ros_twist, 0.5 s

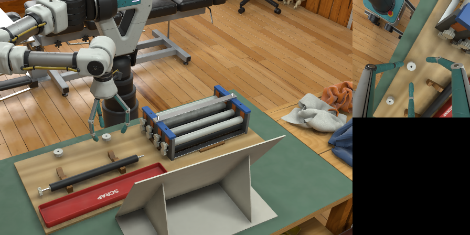R 401 -234 50, 0 0 -100, 100 0 0, 79, tips 0 -31 199, 47 27 200, -46 26 199. Base. Camera 1524 -677 958, -69 44 -58, 51 86 4

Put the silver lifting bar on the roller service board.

twist: {linear: {x: 0.028, y: 0.089, z: 0.178}, angular: {x: 0.00, y: 0.00, z: 0.00}}
gripper: {position: 0.079}
thumb: {thumb_x: 0.000, thumb_y: 0.000, thumb_z: 0.000}
index: {index_x: 0.000, index_y: 0.000, index_z: 0.000}
middle: {middle_x: 0.000, middle_y: 0.000, middle_z: 0.000}
cmd_vel: {linear: {x: 0.000, y: 0.000}, angular: {z: 0.000}}
